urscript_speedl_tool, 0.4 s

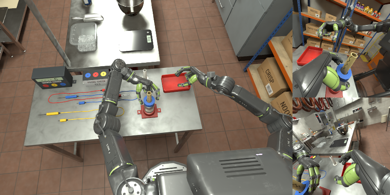R 155 810 496, -82 56 -7, -9 -1 100, 45, tips 15 17 124, 24 77 126, 6 77 125, -10 40 66, -22 39 59. L 4 851 404, 25 57 -78, -95 0 -30, 67, tips 15 -6 124, 24 -88 125, 6 -88 125, -10 -41 66, -22 -39 59. Base. Camera 995, -1 90 44, 100 1 0

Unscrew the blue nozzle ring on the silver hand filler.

speedl(in_tool([0.001, -0.001, 0.001, 0.00, 0.00, 0.00]), a=5) # right
rq_move(135) # right
set_thumb([0.000, 0.000, 0.000]) # right
set_index([0.000, 0.000, 0.000]) # right
set_middle([0.000, 0.000, 0.000]) # right
set_ring([0.000, 0.000, 0.000]) # right
set_little([0.000, 0.000, 0.000]) # right
speedl(in_tool([0.002, 0.002, 0.000, -0.04, 0.02, 0.01]), a=5) # left
rq_move(76) # left
set_thumb([0.000, 0.000, 0.000]) # left
set_index([0.000, 0.000, 0.000]) # left
set_middle([0.000, 0.000, 0.000]) # left
set_ring([0.000, 0.000, 0.000]) # left
set_little([0.000, 0.000, 0.000]) # left
set_base([0.000, 0.000, 0.000])
